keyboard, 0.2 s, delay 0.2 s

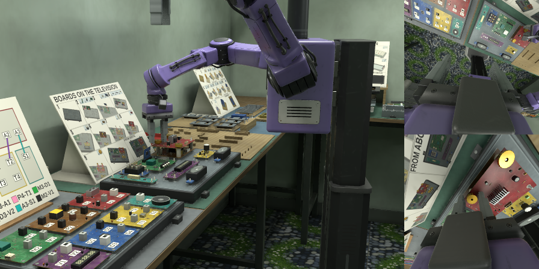R -150 381 1704, 0 100 0, 89 0 45, 33. L -106 -12 1341, 0 100 0, 13 0 99, 94. Base. Camera 1275, 0 21 98, 100 -1 0

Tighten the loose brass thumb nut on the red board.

R> q26
